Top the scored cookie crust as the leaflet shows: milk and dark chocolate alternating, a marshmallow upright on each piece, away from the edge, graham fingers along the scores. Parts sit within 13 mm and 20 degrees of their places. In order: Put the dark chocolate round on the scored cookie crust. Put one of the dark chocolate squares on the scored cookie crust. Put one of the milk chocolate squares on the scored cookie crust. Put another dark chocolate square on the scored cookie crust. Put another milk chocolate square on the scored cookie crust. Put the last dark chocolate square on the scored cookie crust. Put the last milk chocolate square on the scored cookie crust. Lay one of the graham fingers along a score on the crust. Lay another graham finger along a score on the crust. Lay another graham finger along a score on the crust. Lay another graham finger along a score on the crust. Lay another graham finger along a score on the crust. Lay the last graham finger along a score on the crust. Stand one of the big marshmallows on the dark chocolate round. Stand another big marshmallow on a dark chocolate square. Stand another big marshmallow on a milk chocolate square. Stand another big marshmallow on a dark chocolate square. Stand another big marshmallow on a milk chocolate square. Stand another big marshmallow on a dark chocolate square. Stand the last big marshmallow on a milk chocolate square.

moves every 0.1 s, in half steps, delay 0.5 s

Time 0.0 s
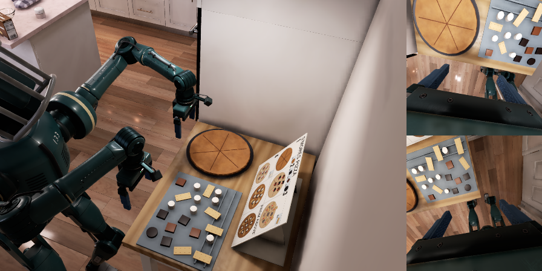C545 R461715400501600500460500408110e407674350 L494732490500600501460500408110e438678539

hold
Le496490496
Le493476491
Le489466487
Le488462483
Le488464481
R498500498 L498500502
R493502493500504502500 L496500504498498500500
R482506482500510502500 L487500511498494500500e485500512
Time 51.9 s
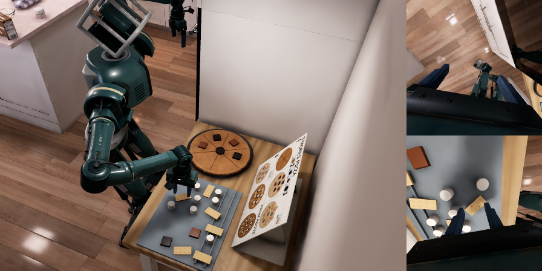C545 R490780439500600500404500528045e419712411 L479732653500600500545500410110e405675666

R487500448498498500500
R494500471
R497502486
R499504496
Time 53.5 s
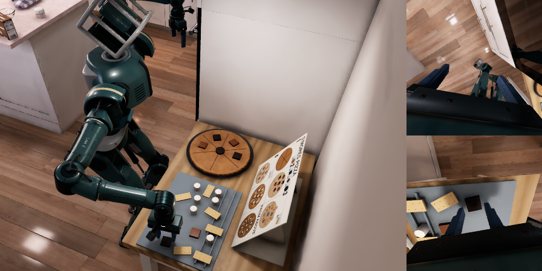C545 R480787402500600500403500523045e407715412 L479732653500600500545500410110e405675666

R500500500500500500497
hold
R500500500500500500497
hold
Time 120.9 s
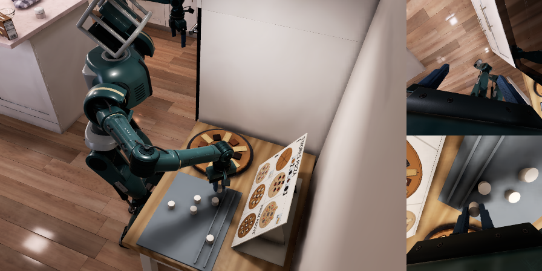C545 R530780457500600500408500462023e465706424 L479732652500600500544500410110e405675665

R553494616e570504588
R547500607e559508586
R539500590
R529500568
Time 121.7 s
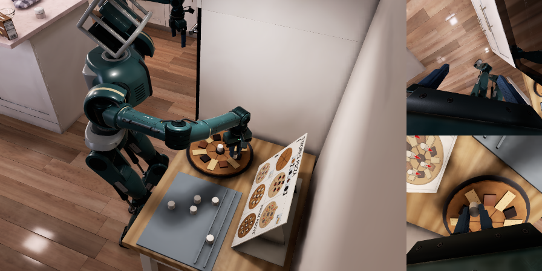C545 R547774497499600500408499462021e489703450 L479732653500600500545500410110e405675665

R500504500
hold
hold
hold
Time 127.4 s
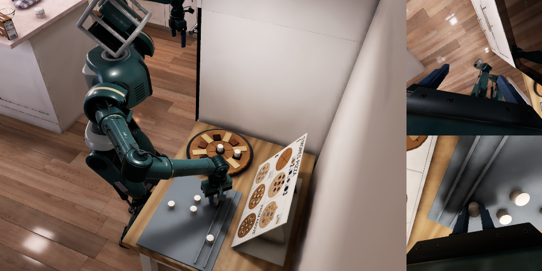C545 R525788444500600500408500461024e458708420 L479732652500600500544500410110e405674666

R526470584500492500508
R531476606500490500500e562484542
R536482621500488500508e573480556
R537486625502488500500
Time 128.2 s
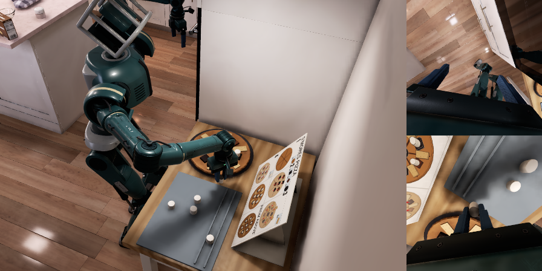C545 R532774468500600500411500454021e471702428 L479732652500600500544500410110e405675665

R536500623502490498500e553504597
R532500614500490498500e546502601
R528500594500490500500
R522502573502492500500
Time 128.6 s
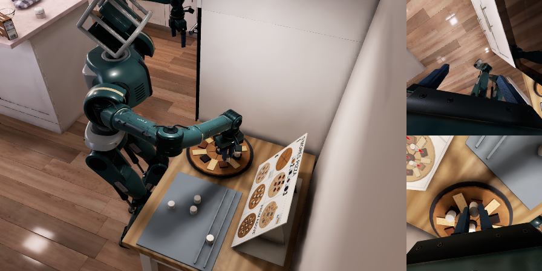C545 R540773495500600500415499447020e487702446 L479732653500600500545500410110e405675665

R514504546
R508504527
R504504509
R502506502500498500500
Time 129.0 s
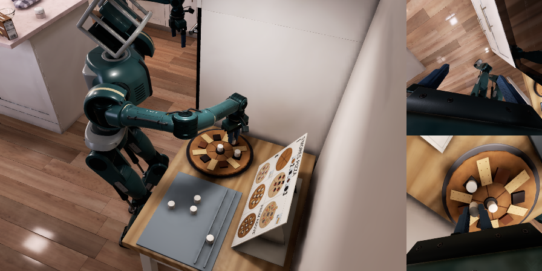C545 R546773517500600500419500441020e495703462 L479732653500600500544500410110e405675665

hold
R500502500
hold
hold
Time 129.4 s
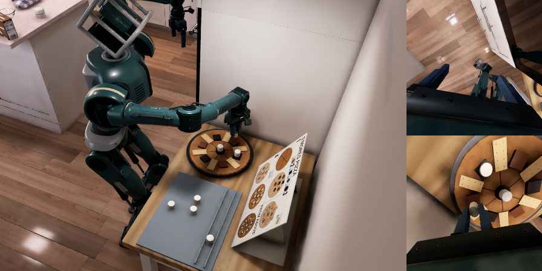C545 R549774527500600501420500439020e498705473 L479732653500600500545500410110e405675665

R499518496
R499534494498500498500
R501540494
R500534498
R500524500
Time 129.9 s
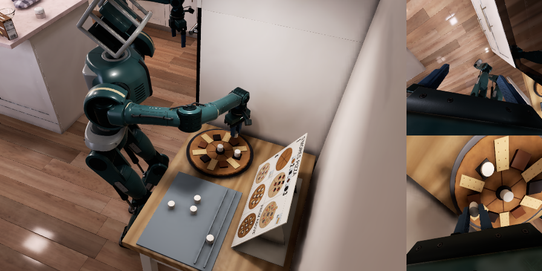C545 R549775527500600501421500439020e498705473 L479732653500600500545500410110e405675665

R500514500500500500515
R500506500
hold
hold
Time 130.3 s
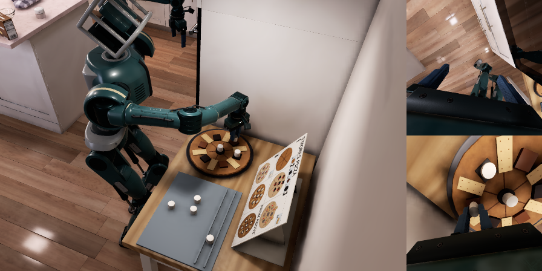C545 R549781526501600500421500439020e498708473 L479732653500600500545500410110e405675665

R500498500
R500488500
R500476500
R500466500
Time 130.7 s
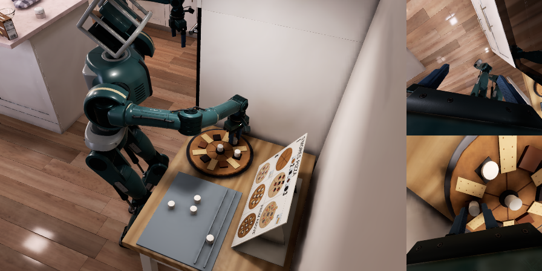C545 R549784526501600500421500439035e498710473 L479732653500600500545500410110e405675665

R500462500500500500503
R499474494
R493490487
R483498467
R470500445
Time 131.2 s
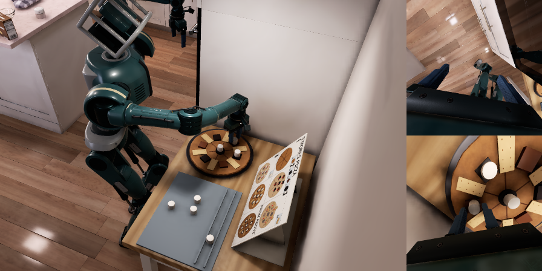C545 R549781526501600500421500439035e498708473 L479732653500600500545500410110e405675665

R456500419
R446500397
R439500384e440484390
R433500377e428484392
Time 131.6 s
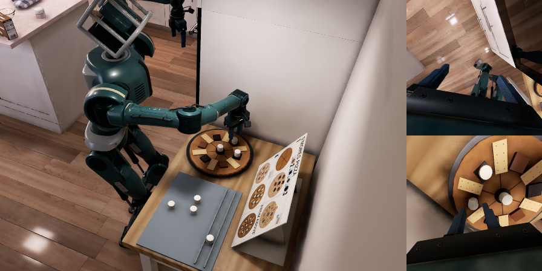C545 R548776524501600500421500439038e498706471 L479732653500600500545500410110e405675665

R433500375e419490398
R433500375
R433500375
R433502377
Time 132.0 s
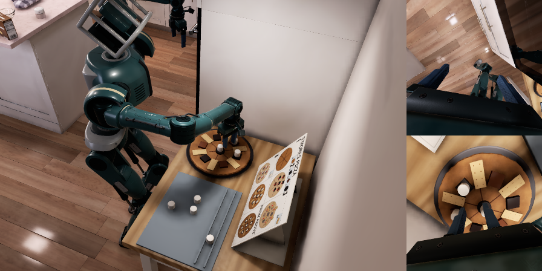C545 R540776508501600500421501439038e491704454 L479732653500600500545500410110e405675665

R436506381
R440510388
R450512408
R463514432
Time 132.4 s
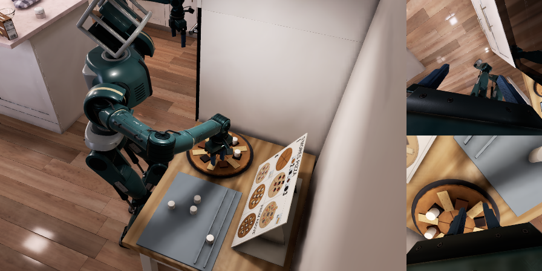C545 R526776482501600500421501439038e474701431 L479732653500600500545500410110e405675665

R476514454
R486514472
R495512487
R499508496
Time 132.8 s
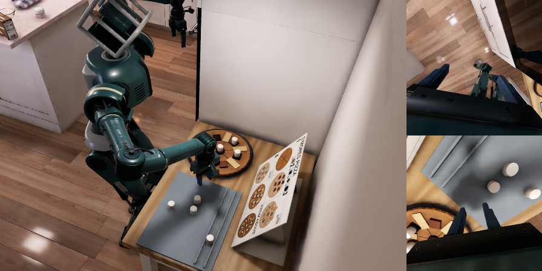C545 R511777455501600500421501439038e447706415 L479732652500600500544500410110e405675665

hold
hold
hold
R502516502500500502500
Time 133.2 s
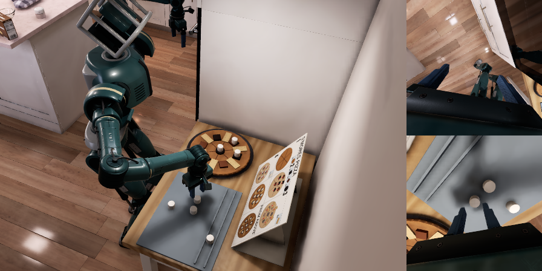C545 R507780446501600500421501439038e441708413 L479732653500600500545500410110e405675665

R504530499500500502497
R502534500e515498505
R502528500
R500518500500500500497
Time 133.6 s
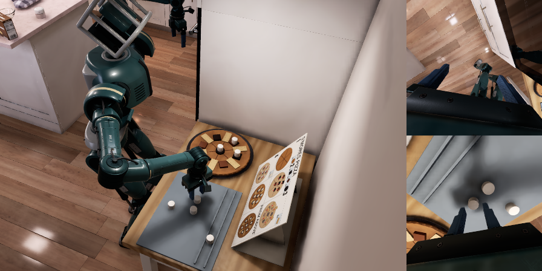C545 R506781446501600500421500439038e441708413 L479732653500600500544500410110e405675665

R498512500
R500504500500500500497
hold
R500500500500500500497
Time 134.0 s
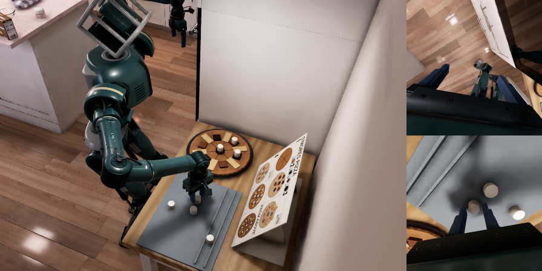C545 R507787446500600500421499439035e443708414 L479732653500600500545500410110e405675665

hold
R500500500500500500497
hold
hold
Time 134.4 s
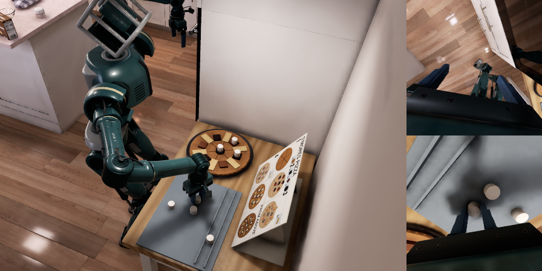C545 R507789446499600500421499439029e445708414 L479732653500600500545500410110e405675665

R500498500500500500497
R502488500
R502476502
R501464506
R503460514500500500497
R510460537500500500496
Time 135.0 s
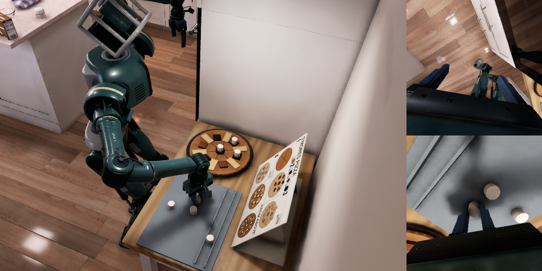C545 R507789446499600500421499439024e445708414 L479732653500600500544500410110e405675666

R517464562500500500508
R525472589
R530478612502500500508e584474540
R533482628
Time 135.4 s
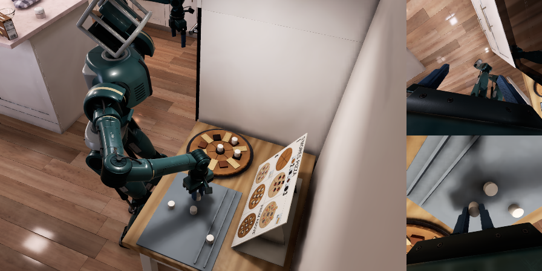C545 R507782447499600500421499439022e444707414 L479732652500600500544500410110e405675665

R535484636
R535492638
R535498638
R537500637e592494599
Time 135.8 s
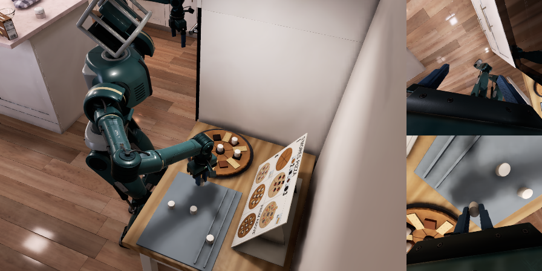C545 R512776465499600500421499439022e456703419 L479732652500600500544500410110e405675665

R535502636e584496609
R536500631
R532500622
R527502601
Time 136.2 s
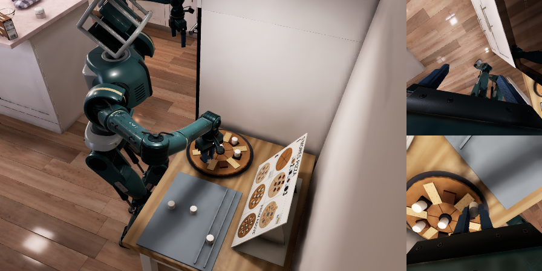C545 R519773494499600500421499439021e477700435 L479732652500600500545500410110e405675665

R520502577
R514504548
R510504527
R504506511
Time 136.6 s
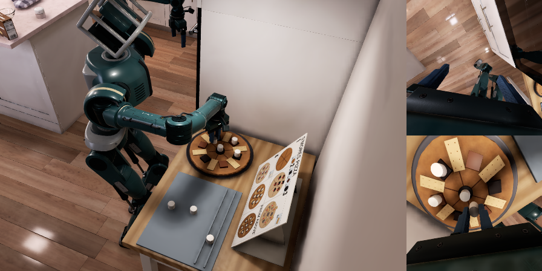C545 R526774518499600500421499439021e490700452 L479732653500600500545500410110e405675665

R500506502
R500504498
hold
hold
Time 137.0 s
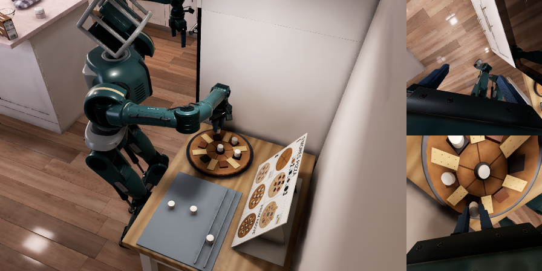C545 R530774534499600500421500439021e497702468 L479732653500600500544500410110e405675665

R498516500498500500500
R496534501
R496540501
R500532500500500498500
R500522500
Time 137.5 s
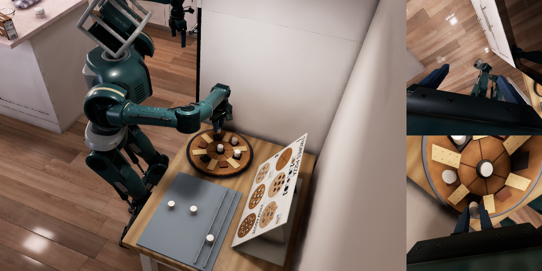C545 R530775534500600501421500439021e497703469 L479732653500600500545500410110e405675665

R500512500500500500515
R500506500
hold
hold
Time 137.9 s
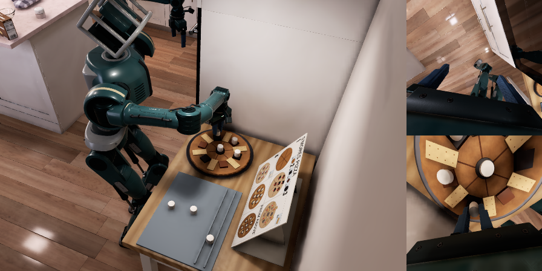C545 R529781534500600500421499439021e497706470 L479732653500600500545500410110e405675665

R500498500
R500488502
R500476502
R500464500
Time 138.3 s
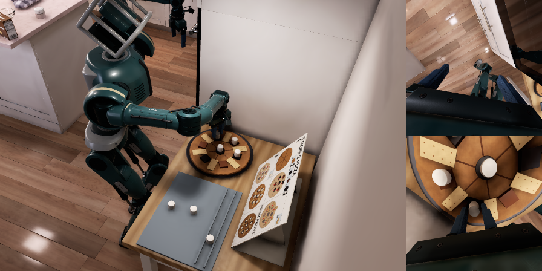C545 R529784534500600499421499439035e498707470 L479732653500600500545500410110e405675665

R500462498
R499474494e497478496
R497490486
R491500465
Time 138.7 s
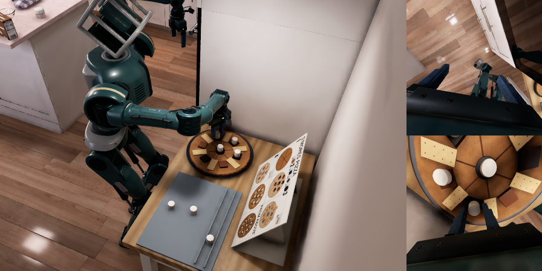C545 R529781534500600500421500439036e497706470 L479732653500600500545500410110e405675665

R483502440
R477500411
R472498387
R467498374
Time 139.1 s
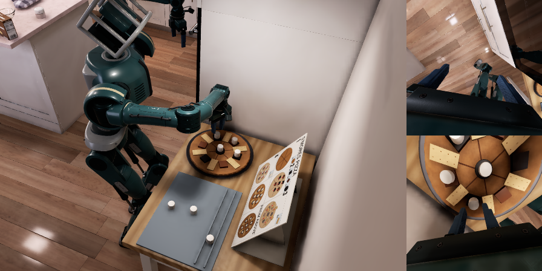C545 R529776533500600499421500439036e497703469 L479732653500600500545500410110e405675665

R464500367
R464500367e418494403
R466498366
R466498366
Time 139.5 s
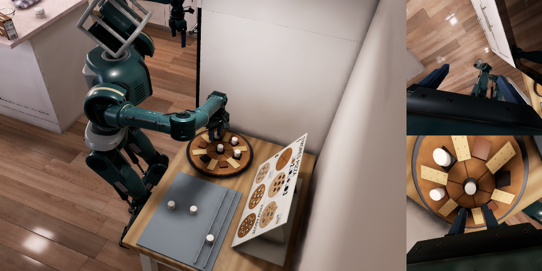C545 R525776519500600500421500439036e493701458 L479732653500600500544500410110e405675665

R463500363
R463500365
R466500366
R467504372
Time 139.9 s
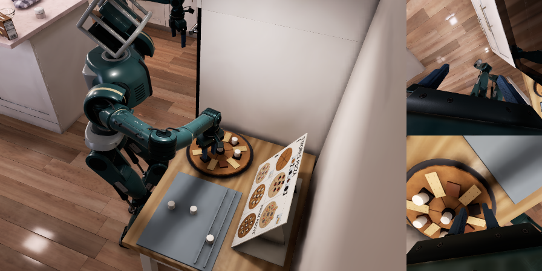C545 R518776491500600500421500439036e478700435 L479732652500600500544500410110e405675665

R469510380e415518473
R473514401e433510483
R480514425
R488512451
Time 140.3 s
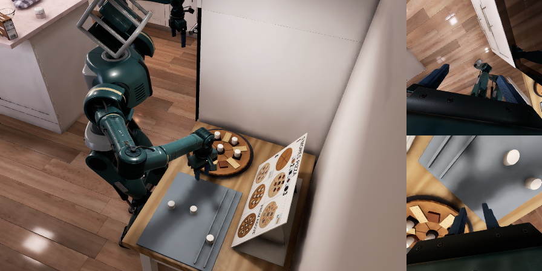C545 R509776459500600500421500439036e450704416 L479732652500600500545500410110e405675665

R494512471
R499510486
R499508496
R500504500
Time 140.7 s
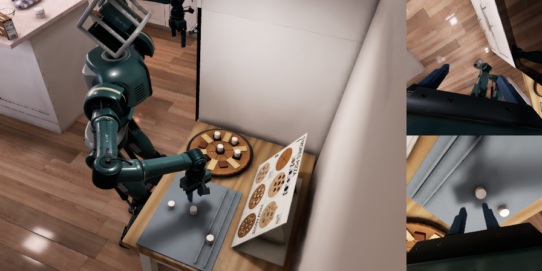C545 R504778439500600500421500439036e437707412 L479732652500600500545500410110e405675665

hold
hold
R501516504
R501532506500500500497
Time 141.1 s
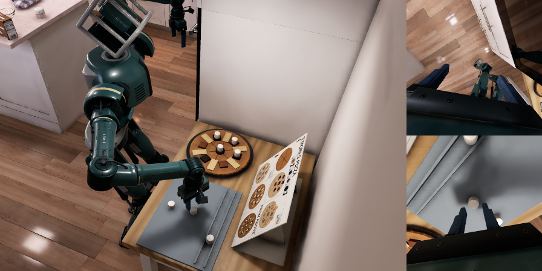C545 R503780433500600500421500439036e433708411 L479732653500600500545500410110e405675665

R499536504
R500530502502500498497
R500522500
R500512500500500500497
R500506500
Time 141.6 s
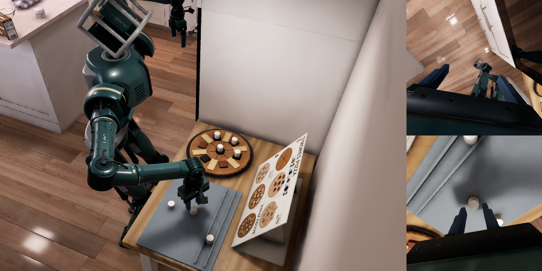C545 R503781433500600499421499439036e434709412 L479732653500600500545500410110e405675665

R500502500500500500497
hold
R500498498
R500488500500500500497
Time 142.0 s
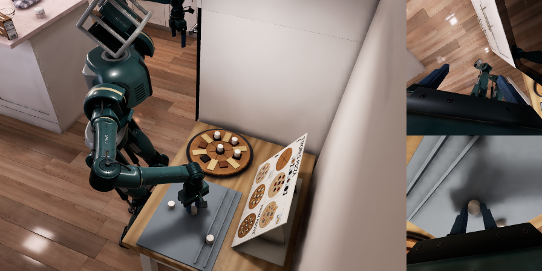C545 R503788434500600500421500439031e435710412 L479732653500600500545500410110e405675665

R500474502
R501464506
R503460514
R505462536500500500497
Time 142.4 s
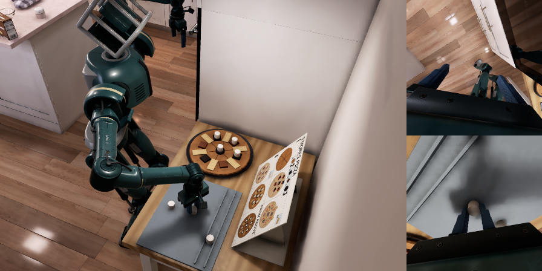C545 R503789434500600500421500439025e436710412 L479732653500600500545500410110e405675665

R507468562500500500496
R511474590500500500508
R514478614e565474517
R515484628e586468529
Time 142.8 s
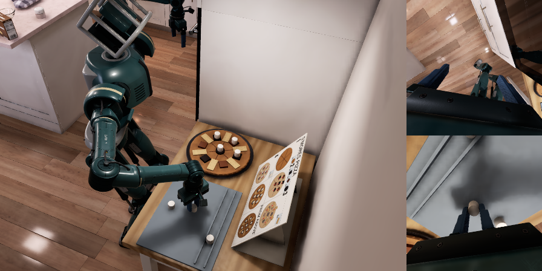C545 R503783435500600500421500439023e434709412 L479732653500600500545500410110e405675665

R516488634
R516494636
R517498638
R515500638
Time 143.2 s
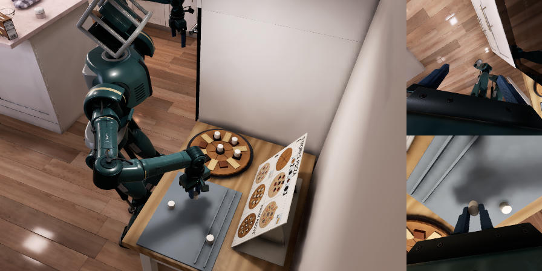C545 R505777450500600500421500439022e443706414 L479732652500600500545500410110e405675665

R514500636e600486585
R515500632e591486591
R515500621
R513500601
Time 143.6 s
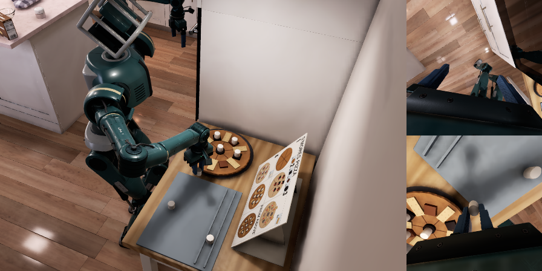C545 R508774474500600499421500439022e459701421 L479732653500600500545500410110e405675665

R510500576
R508500547
R504502528
R502502512
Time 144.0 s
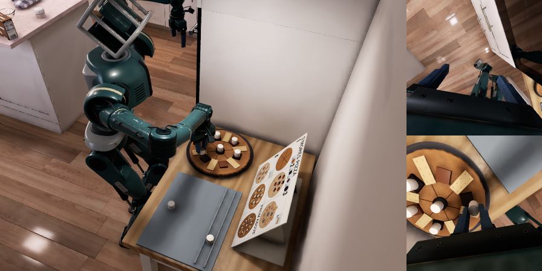C545 R511774503500600499421500439022e480699438 L479732653500600500545500410110e405675665

R501504504
hold
hold
hold
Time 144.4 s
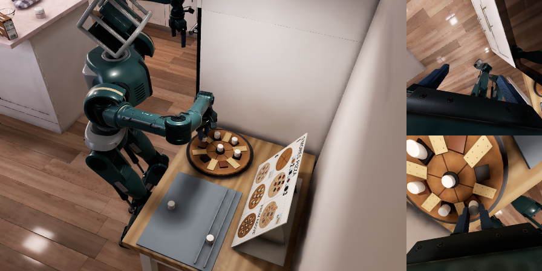C545 R513775520500600500421500439022e490699452 L479732653500600500545500410110e405675665

R500516498
R498532498500500502500
R498538500
R498532500
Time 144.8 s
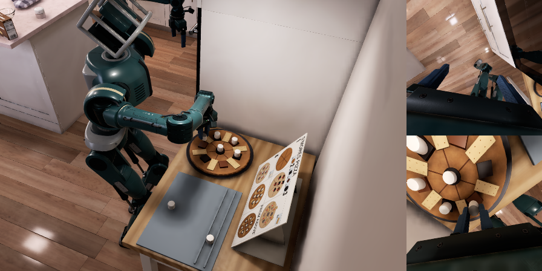C545 R513775522500600500421500439022e491700453 L479732653500600500545500410110e405675665

R500522500
R500514500500500500514
hold
hold
